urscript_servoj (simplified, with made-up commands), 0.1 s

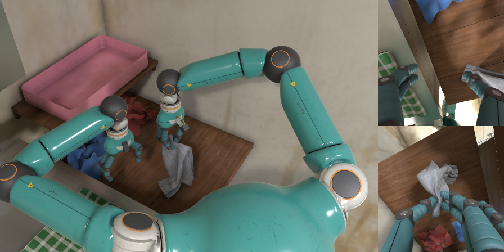R joints 137 30 -106 84 -55 70 138, 462 53 992, -1 -1 -100, -37 93 0, 3, tips 0 -15 145, 12 5 146, -12 5 146. L joints 87 71 -55 116 -86 97 -3, 435 215 958, 0 0 -100, 38 -93 0, 90, tips 0 54 146, 12 -53 147, -12 -53 147. Torso joints 442. Base. Camera -352 259 1848, 70 -22 -68, -29 -96 2
right: servoj([2.3836, 0.5217, -1.8425, 1.4694, -0.9546, 1.2274, 2.4154])
right: rq_move(249)
right: set_thumb([0.000, -0.015, 0.145])
right: set_index([0.012, 0.005, 0.146])
right: set_middle([-0.012, 0.005, 0.146])
left: servoj([1.5111, 1.2400, -0.9569, 2.0316, -1.4956, 1.6858, -0.0455])
left: rq_move(74)
left: set_thumb([0.000, 0.054, 0.146])
left: set_index([0.012, -0.053, 0.147])
left: set_middle([-0.012, -0.053, 0.147])
set_torso([0.442])
set_base([0.000, 0.000, 0.0000])

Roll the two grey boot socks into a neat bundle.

right: servoj([2.3097, 0.5769, -1.8897, 1.5066, -1.0117, 1.1610, 2.3828])
right: rq_move(255)
right: set_thumb([0.000, -0.003, 0.141])
right: set_index([0.012, -0.003, 0.142])
right: set_middle([-0.012, -0.004, 0.143])
left: servoj([1.5111, 1.2410, -0.9563, 2.0329, -1.4952, 1.6857, -0.0452])
left: rq_move(73)
set_base([0.000, 0.000, 0.0002])
